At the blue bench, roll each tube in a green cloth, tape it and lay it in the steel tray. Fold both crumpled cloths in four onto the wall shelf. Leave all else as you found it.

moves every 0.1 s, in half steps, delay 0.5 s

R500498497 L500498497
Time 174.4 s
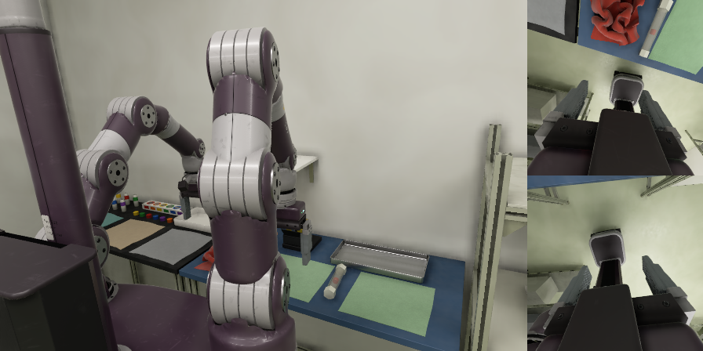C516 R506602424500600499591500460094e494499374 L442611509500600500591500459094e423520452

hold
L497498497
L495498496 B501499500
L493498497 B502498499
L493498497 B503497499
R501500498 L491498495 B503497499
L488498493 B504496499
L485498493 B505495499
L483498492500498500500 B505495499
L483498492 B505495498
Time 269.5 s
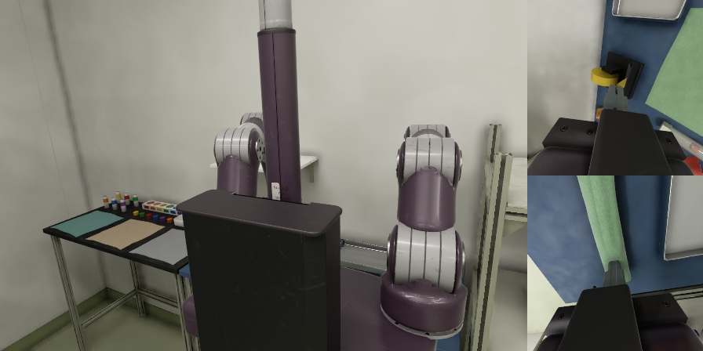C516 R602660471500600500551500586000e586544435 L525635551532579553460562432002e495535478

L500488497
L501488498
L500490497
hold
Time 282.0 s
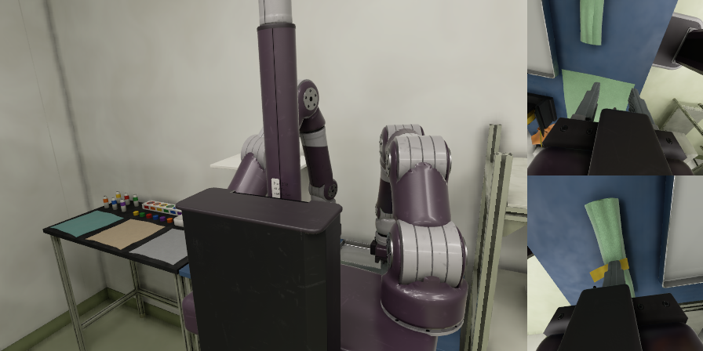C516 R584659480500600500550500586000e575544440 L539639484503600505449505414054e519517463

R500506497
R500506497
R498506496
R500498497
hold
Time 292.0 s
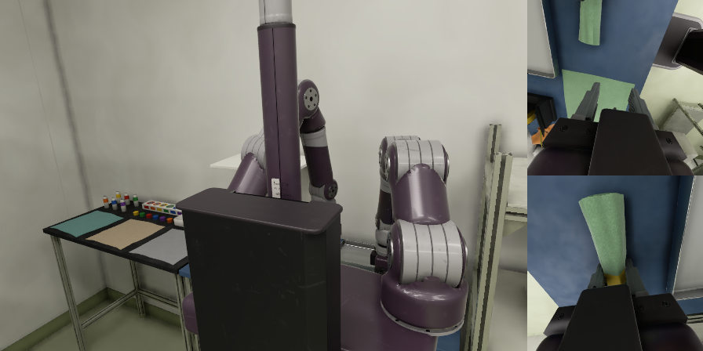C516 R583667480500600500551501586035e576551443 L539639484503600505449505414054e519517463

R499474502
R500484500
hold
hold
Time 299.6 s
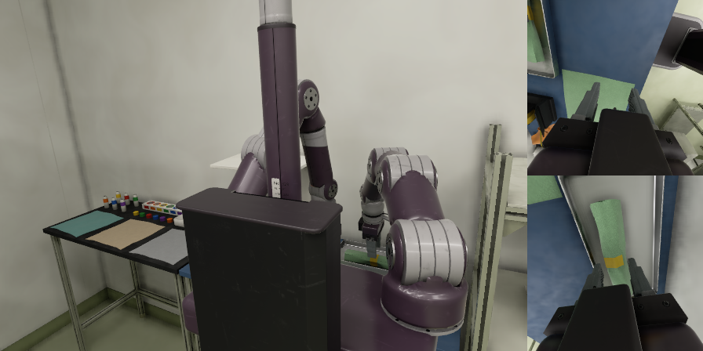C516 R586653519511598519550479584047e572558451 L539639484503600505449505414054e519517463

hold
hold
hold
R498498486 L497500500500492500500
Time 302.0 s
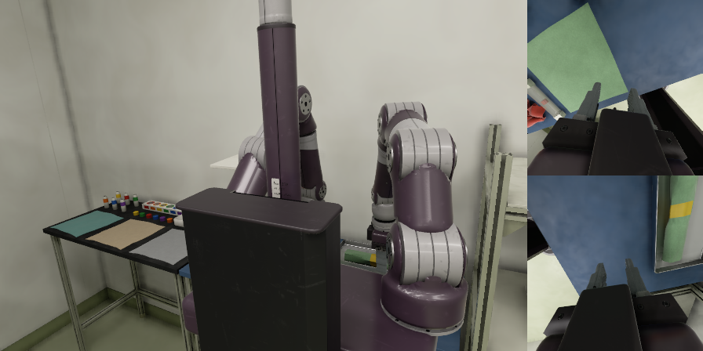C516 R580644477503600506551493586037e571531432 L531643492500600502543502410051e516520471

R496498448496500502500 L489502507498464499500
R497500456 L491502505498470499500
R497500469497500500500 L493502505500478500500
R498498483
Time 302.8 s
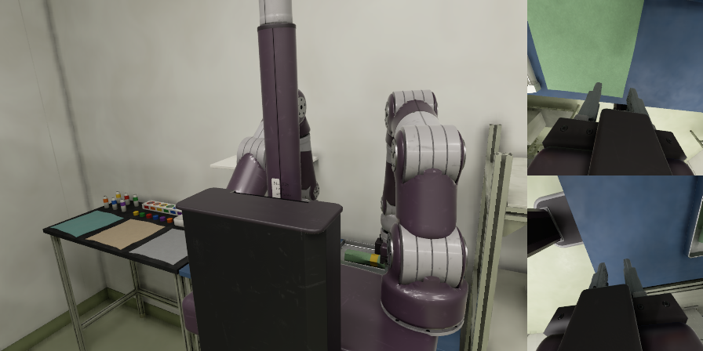C516 R579644455500600502551498586031e572525423 L526645496500600500584500446048e513522475

B500507500
B500519500
B500533500
B500545500
B500555500
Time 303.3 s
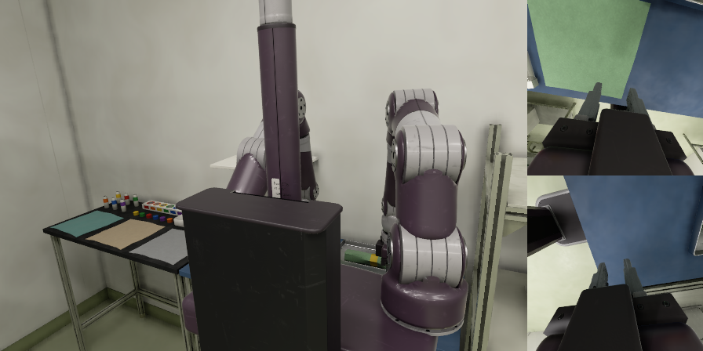C516 R579645453500600500551499586031e572524422 L526646497499600500586500450048e513523476

B500561499
B500562499
B500560500
B500555500
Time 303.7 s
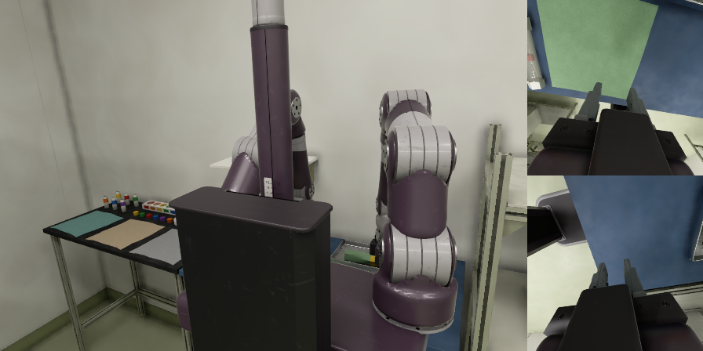C516 R573645456500600501551500586031e565524426 L521645500499600500586501450048e506523480

B500547500
B500536500
B500523500
hold
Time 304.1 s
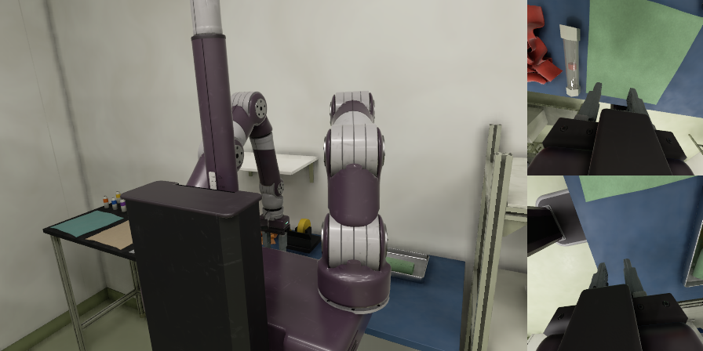C516 R551644470500600500551500586031e544524439 L498646513499600500586500450048e485523492

hold
hold
hold
hold
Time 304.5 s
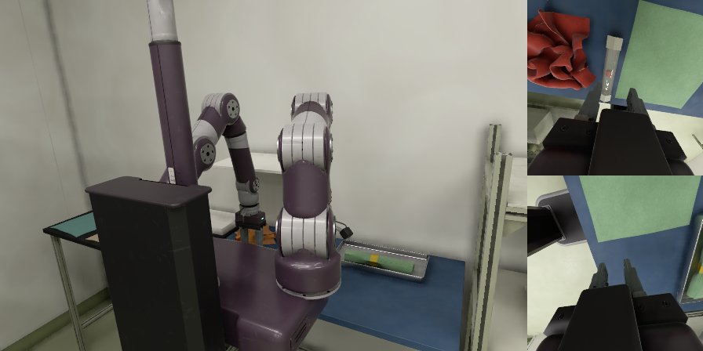C516 R533644480501600500551500586031e526524449 L480646524500600499586500450048e468523502

hold
hold
hold
L501500498
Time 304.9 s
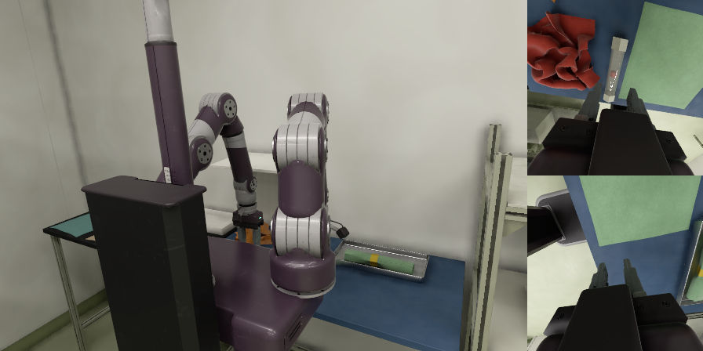C516 R532645481500600501551500586031e524524450 L479646524499600500586501449048e466523503

L500514500
L500532500
L499548502
L499558502501500498500
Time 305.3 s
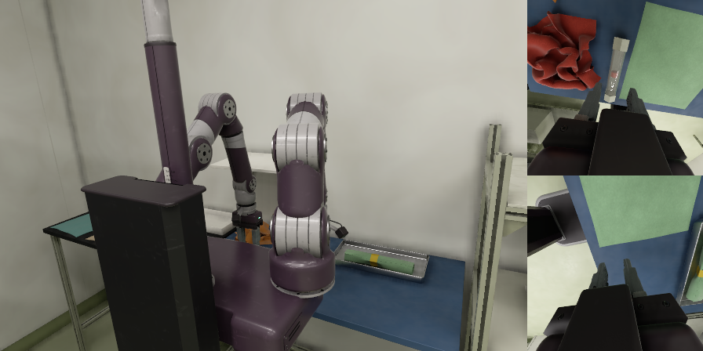C516 R531644481500600500551500586031e524524450 L479646525499600500586500449048e466523504

L502556501
L501546498
L500538497
L498532499
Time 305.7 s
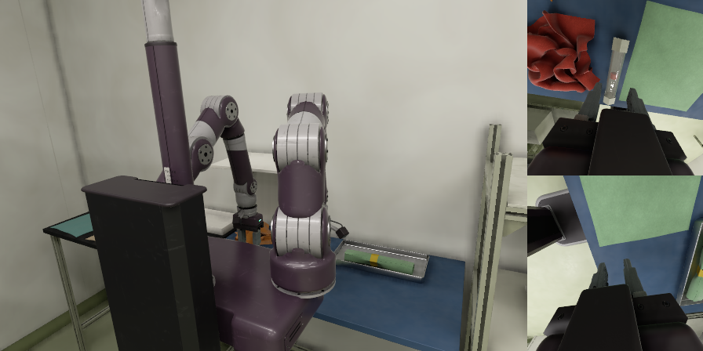C516 R531644481500600500551499586031e524524450 L479649525499600500586500449048e467526505

L498522499
L498512499
hold
L500500497
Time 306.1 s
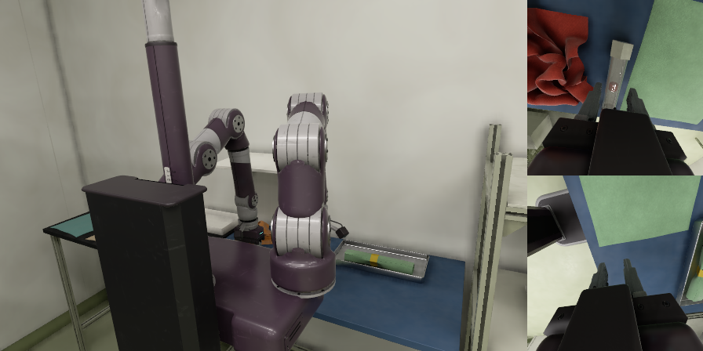C516 R532644481500600500551499586031e524524450 L479662525500600500586500449048e471537512

hold
hold
L498498499500500500497
hold
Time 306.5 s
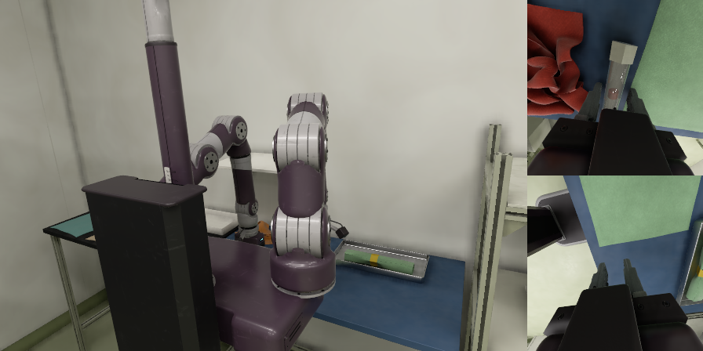C516 R531644481500600500551500586031e524524450 L479667525500600500586500449048e472540514

L501498498500500500497
L501498498500500500497
L498498499500500500497
L498498499500500500497
L500498497500500500497
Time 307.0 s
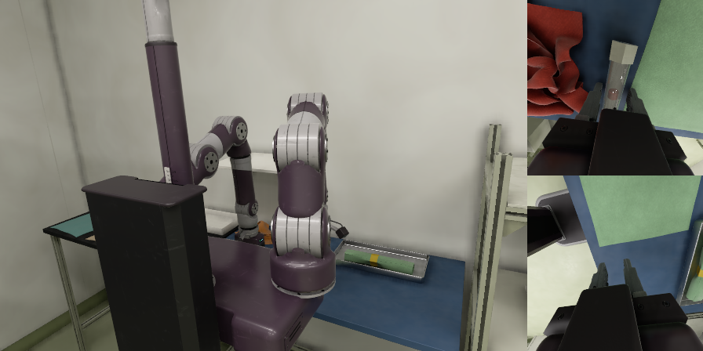C516 R531644481500600500551500586031e524524450 L479667525500600500586500449045e472540514

L500498497500500500497
L498498499500500500497
hold
L501498498500500500497
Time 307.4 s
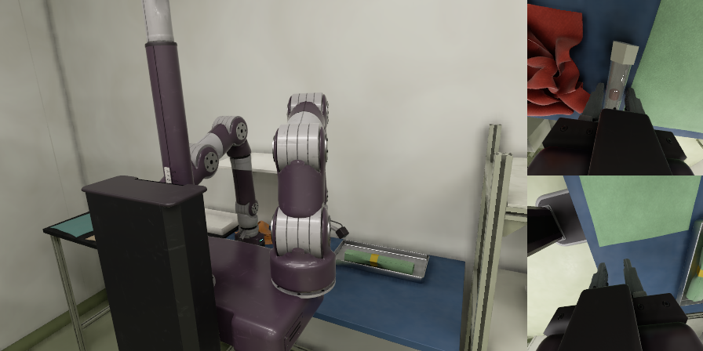C516 R532644481500600500551500586031e524524450 L479667525500600500586500449039e472540514

L501498498500500500497
L500498497500500500497
hold
L498498499500500500497
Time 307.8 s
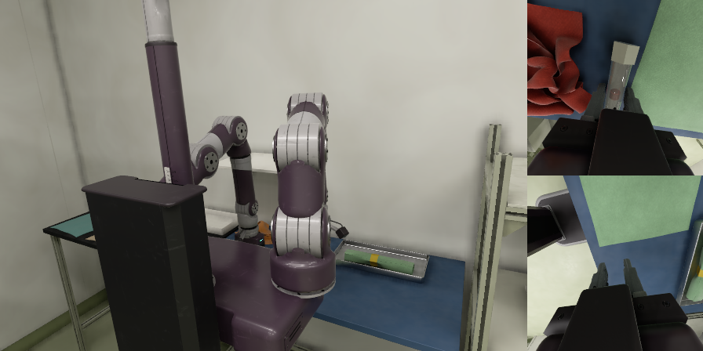C516 R531644481500600500551500586031e524524450 L479667525500600500586500449036e472540514

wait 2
L501490498500502500500
L503482497500504500500
L505476497501510498500
L508476496501516498500
L514480496500524500500
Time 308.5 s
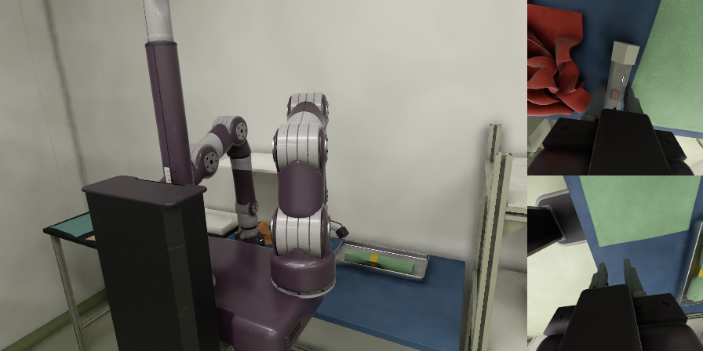C516 R531644481500600500551500586031e524524450 L479667525500600500586500449036e472540513

L519484495499532502500
L523488493500538500500
L526490490500538500500
L532490489500536500500
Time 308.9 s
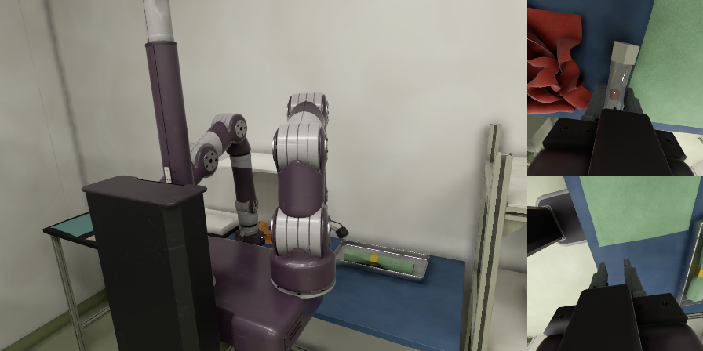C516 R531644481500600500551500586031e524524450 L480663525501600500583500445036e471537511

L534490489500536500500
L534492486500538500500
L536494488501538498500
L536496488501536498500
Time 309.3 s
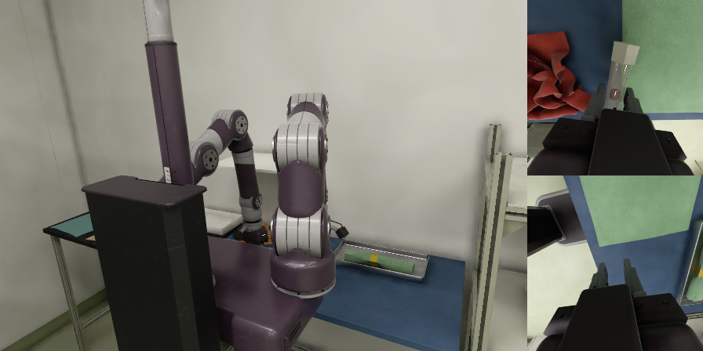C516 R532644481500600500551500586031e524524450 L484661524500600500570500429036e473535509

L533496488500536500500
L533498488500538500500
L533500488500538500500
L534500489500536500500
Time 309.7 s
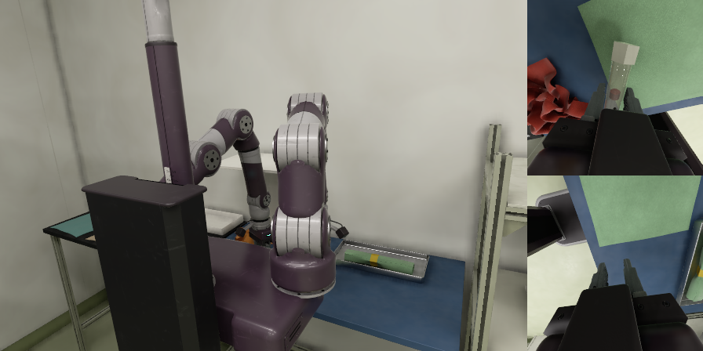C516 R532644481500600500551500586031e524524450 L491659522500600500548500412036e477535506

L534500489498536499500
L534502489498538499500
L533502491501536498500
L532504489501536498500
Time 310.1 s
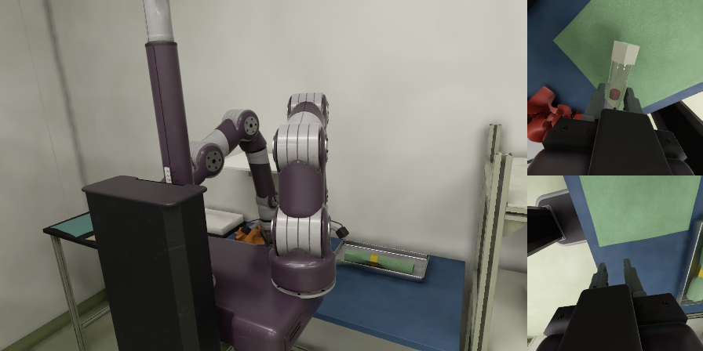C516 R532644481500600500551500586031e524524450 L499659520500600500518500402036e483536502

L529504490500536500500
L526506490500538500500
L520508491501536498500
L515510494501528498500
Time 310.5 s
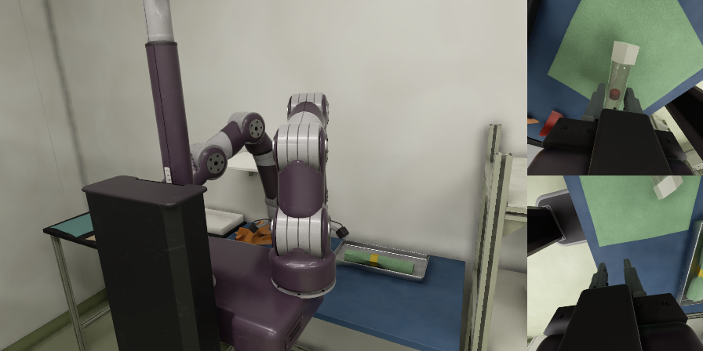C516 R532644481500600500551499586031e524524450 L506659518500600499494499400036e485537500

L511512496500522500500
L505512497498514499500
L503510497498508499500
L501506498501504498500
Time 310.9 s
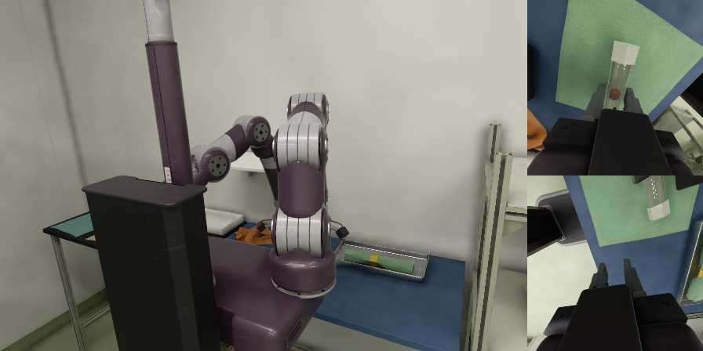C516 R532644481500600500551499586031e524524450 L513661516500600500463500407036e490541497

hold
hold
hold
L498500499
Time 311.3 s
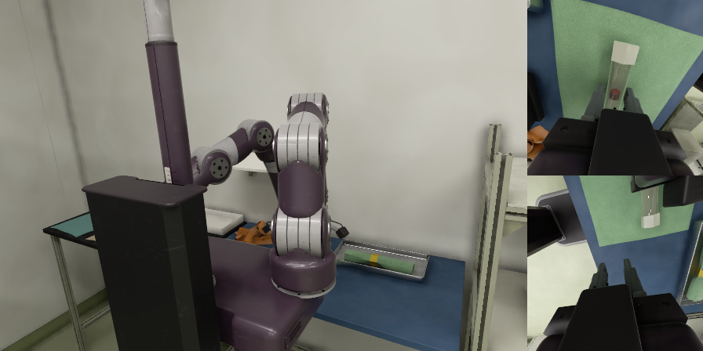C516 R532645481500600500551500586031e524524450 L515664515500600500451500413036e491543497

L498502499
L498506499
L498506499
L498504499
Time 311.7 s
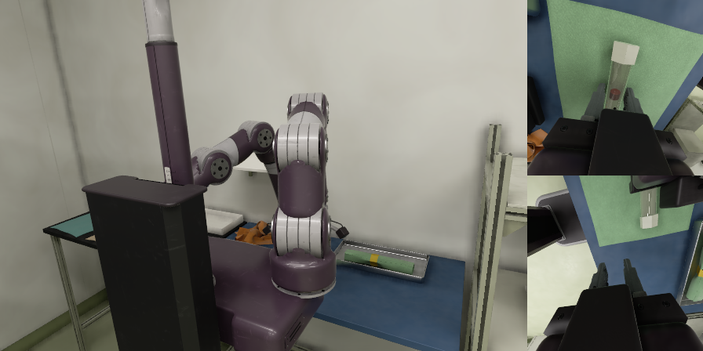C516 R532644481500600500551500586031e524524450 L515665515500600500449500414036e492544497

hold
hold
L498500499500500500511
hold
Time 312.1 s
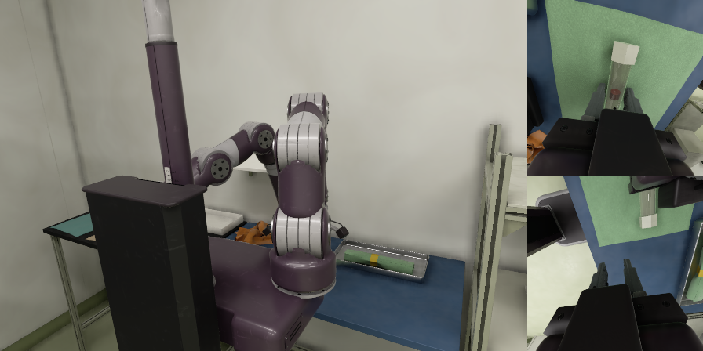C516 R532645481500600500551500586031e524524450 L515666515500600500449500414036e492544497

hold
hold
hold
hold
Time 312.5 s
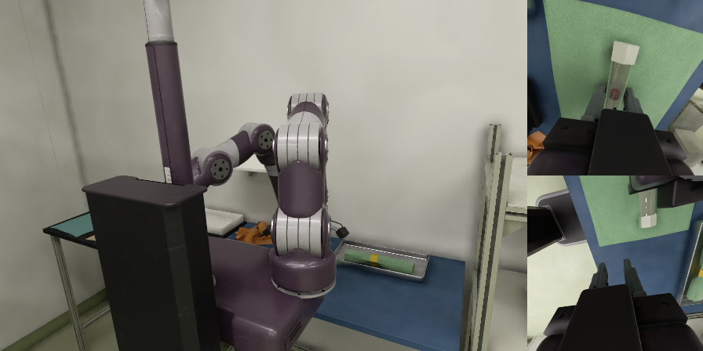C516 R532644481500600500551500586031e524524450 L515667515500600500449500414036e492545498

R498500499 L498486499
R496502499 L498472499
R493508499 L500464497
R487514500 L495464496500500500495
R482522501 L479472491
R478528502 L459482485500500500490
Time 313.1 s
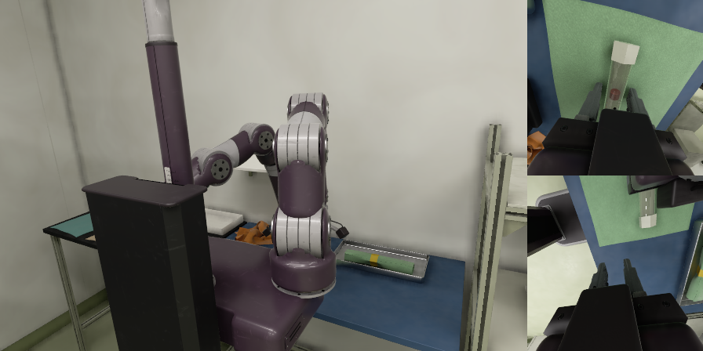C516 R532645481500600500551500586031e524524450 L515667515500600500449500414047e492545498

R471534505 L433490475
R467538506500500500500 L414494467499500502496
R465542505 L412504463
R467542506 L422516463500500500497
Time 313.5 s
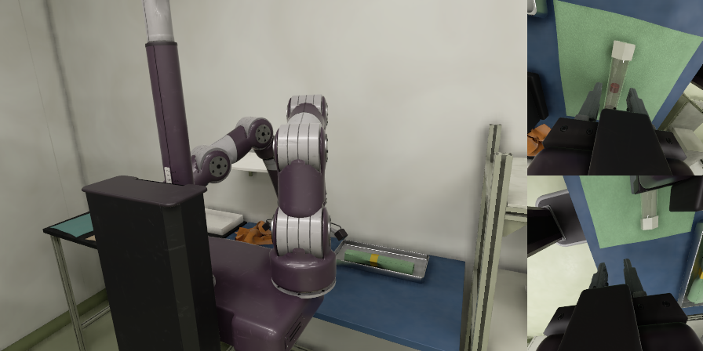C516 R530647481500600500551500586031e523527452 L515659515501600500449501414042e489538496

R472540506 L437526467
R479536504 L450532473
R486530502 L471530482499500502500
R493526499 L486526492
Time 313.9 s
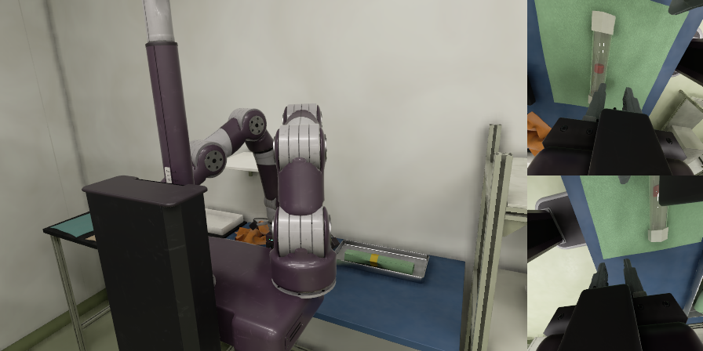C516 R525654482500600500551500586031e521531457 L502658510501600500449500414033e485533496

R498518499 L497518497
R498510499 L500512497
hold
hold
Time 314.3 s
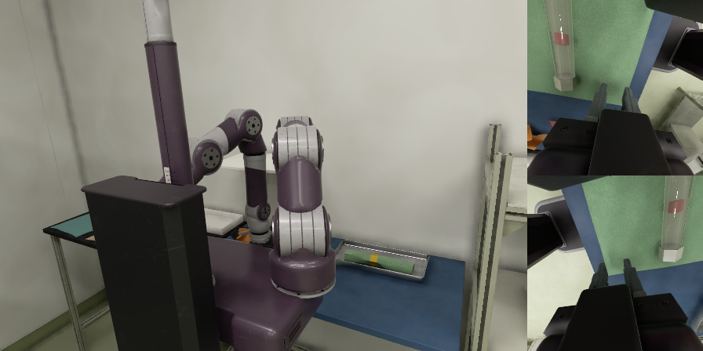C516 R518664484500600500551500586031e517540463 L488664503501600500449500414030e484537500

L498498499
hold
R501500498
R501502498 L498500499
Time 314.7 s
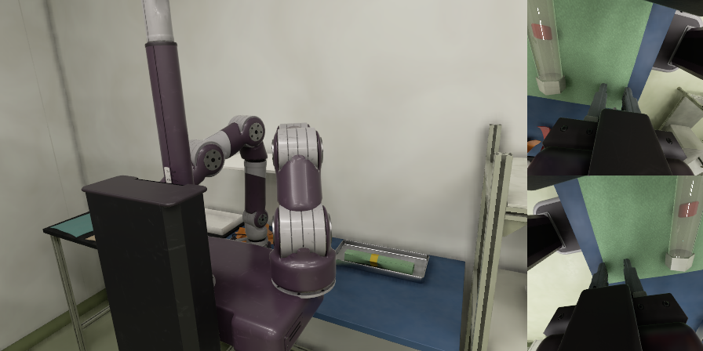C516 R518668484500600500551500586031e517543464 L487668502500600500449500414030e485540501

R498502499 L500502497
R498502499 L500504497
R500504497 L498504499
R500504497 L500502500
R500504497500500500492 L500504500500500500492
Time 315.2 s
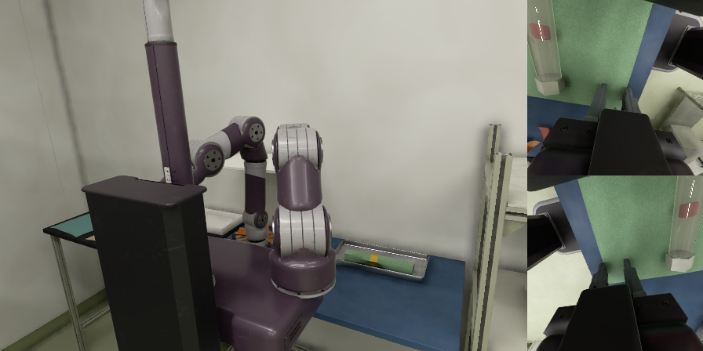C516 R518668484500600500551500586031e517543464 L487668502500600500449500414030e485540501

hold
hold
hold
hold
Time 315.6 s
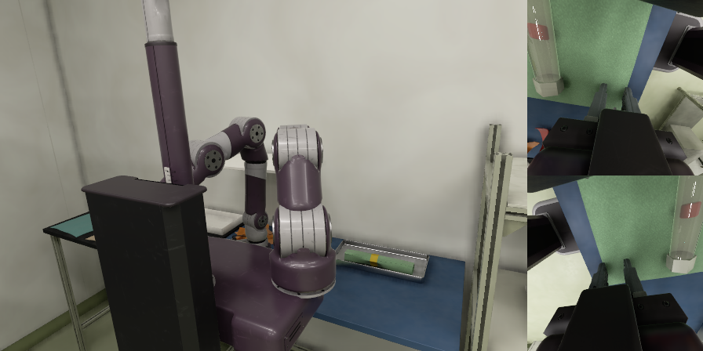C516 R518668484500600500551500586031e517544464 L487668502500600500449500414030e485541501

L498502499
R501504498500500500500
hold
R500502497
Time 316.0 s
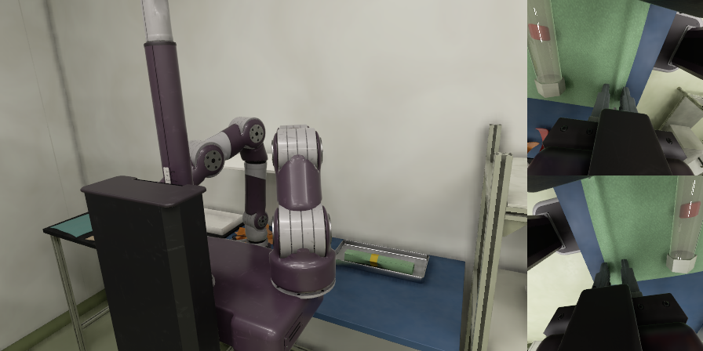C516 R518668484500600500551500586023e517544464 L487668502500600500449500414022e485541501

L500504500
hold
R500504497
L498502499
hold
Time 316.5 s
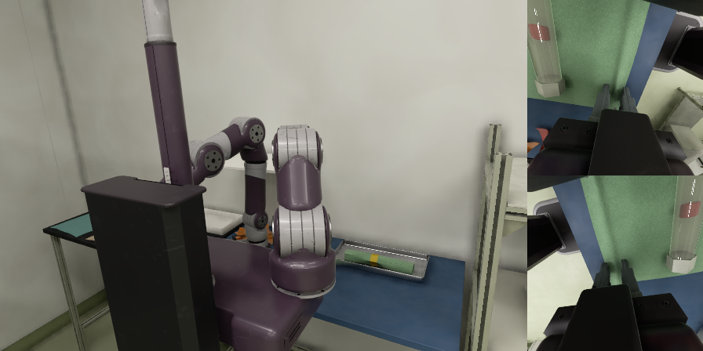C516 R518668484500600500551500586023e517544464 L487668502500600500449500414022e485541501

hold
hold
L500504500
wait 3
R501502498500500500494 L498502499501500498495
hold
R498504499 L498504499500500500500
hold
R500504497500500500495 L498502499500500500495
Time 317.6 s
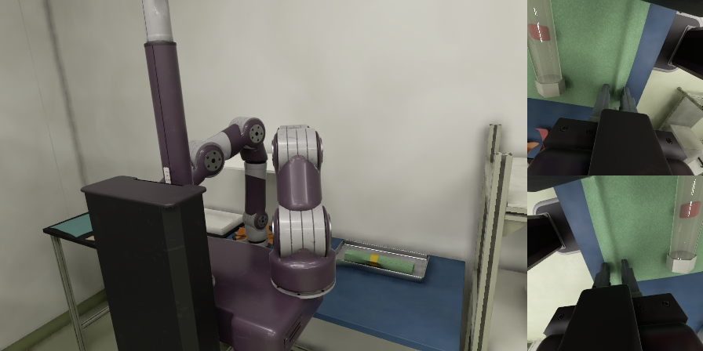C516 R518668484500600500551500586023e517544464 L487668502500600500449500414022e485541501

hold
R500504497500500500496 L500504500500500500496
hold
R500502497500500500495 L500504500500500500495
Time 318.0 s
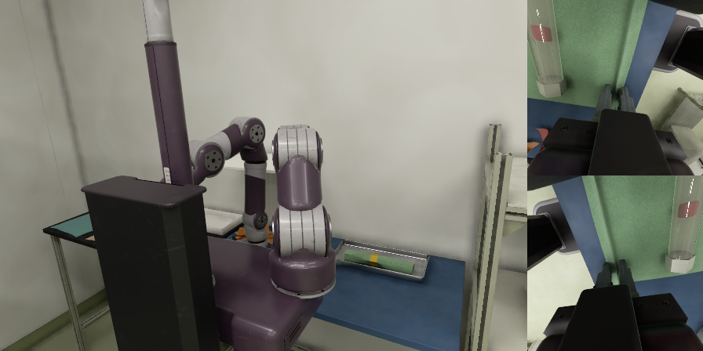C516 R518668484500600500551500586017e517544464 L487668502500600500449500414017e485541501

hold
R500504497
L498502499
hold
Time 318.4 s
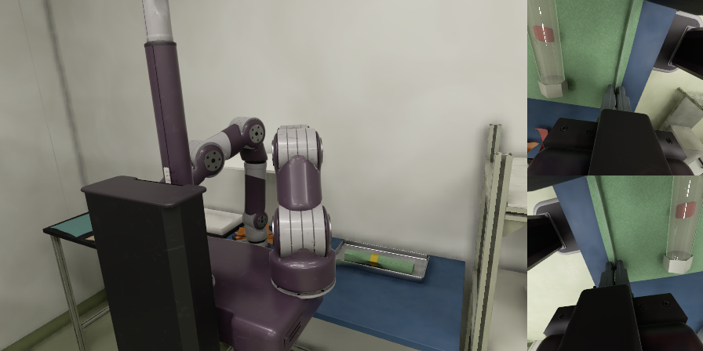C516 R518668484500600500551500586007e517544464 L487668502500600500449500414007e485541501

hold
R498498496 L498498496
R496494492501498498500 L495494493502500501500
R491490485 L491490485
R486490479 L486490479
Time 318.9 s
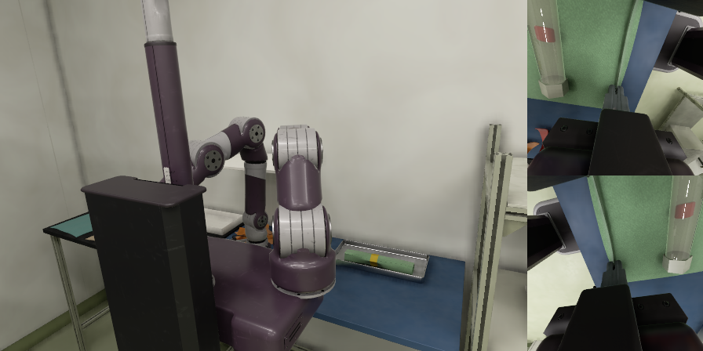C516 R518668484500600500551500586002e517544464 L487668502500600499449500414002e485541501

R486492473 L486492476
R486494473 L484494475
R486496473 L484494475
R484496475 L484496475
R489496478 L488496480
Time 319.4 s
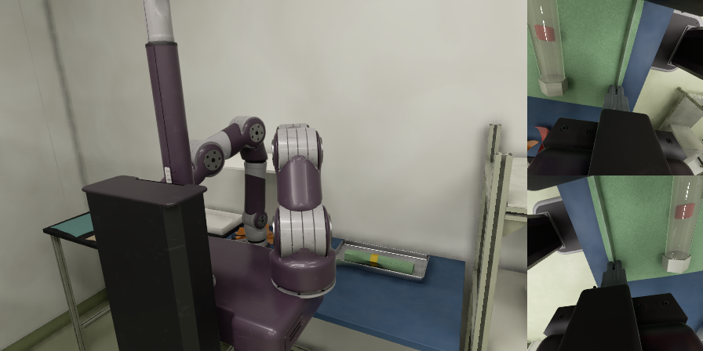C516 R517667483500600500550500587002e516542463 L486667501500600500449500414002e485540500

R493496484 L490496484
R495498491 L495498491
hold
hold
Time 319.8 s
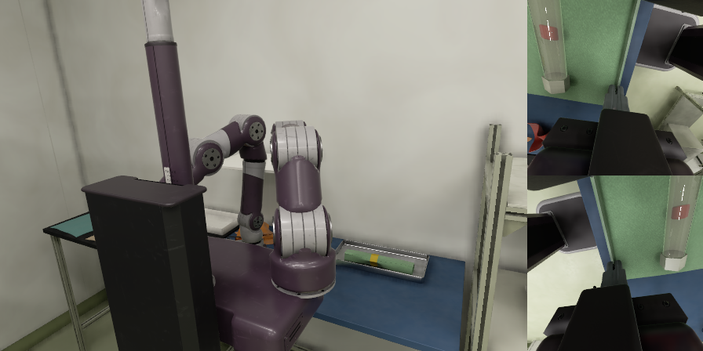C516 R514666477500600500550499587002e514540461 L483666496500600500449500414002e486539498

hold
hold
R502490501 L502490501
R502480504 L502482504
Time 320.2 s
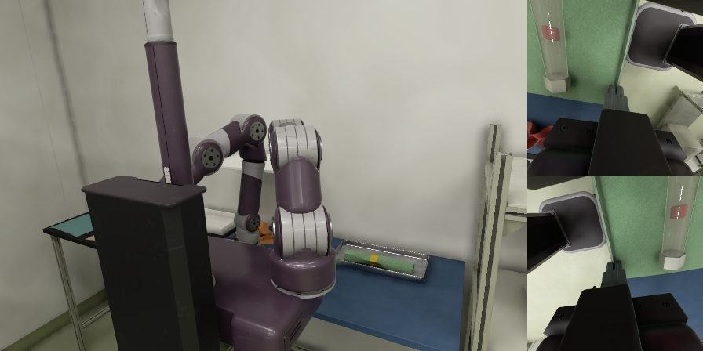C516 R512666474500600500550500587002e512540460 L481665493500600500449500414002e486538497

R505470509500502500500 L504472508
R508464512 L506466512
R510462516 L510462516
R511464519 L512464517
R513466518 L512466520
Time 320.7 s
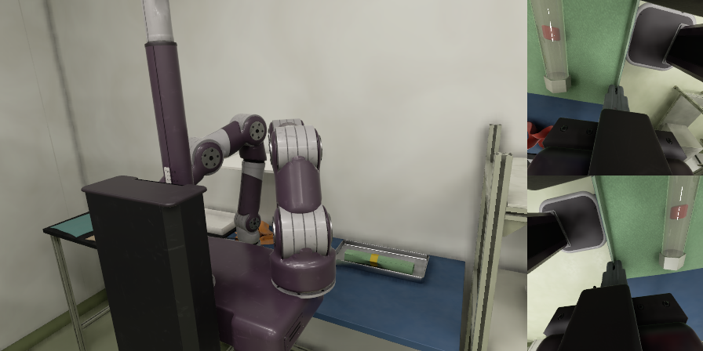C516 R512664475500600500550500587002e513538459 L481664493500600500449500414002e485536496

R515468523 L514468524501500498500
R516472525 L516472525
R517476529 L517476529
R519482533 L518482532
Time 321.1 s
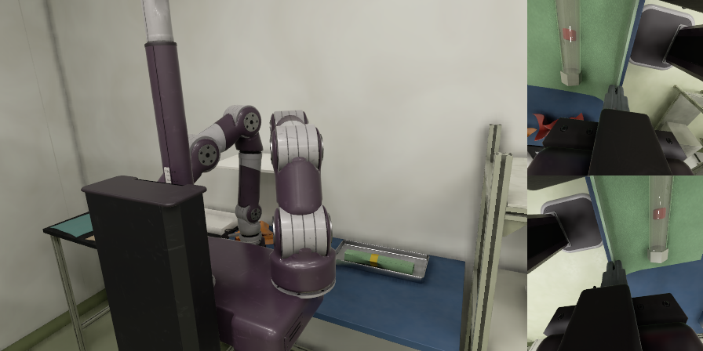C516 R514658477500600501551499586002e514533457 L483658496500600500449500414002e482531495

R519488533 L519488533
R521492535500500500500 L521494535
R522498533 L521498535
R521504535 L521502535
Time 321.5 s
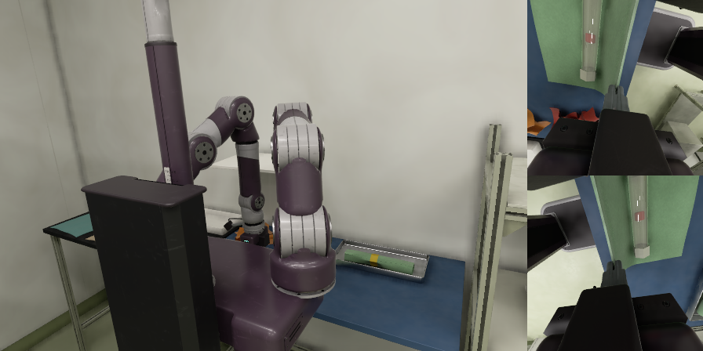C516 R517651482500600500551500586002e516529456 L486651501501600500449501414002e478525494

R519508533 L519508533
R519514531 L519516531
R517522527 L519522528
R514530521 L514528524
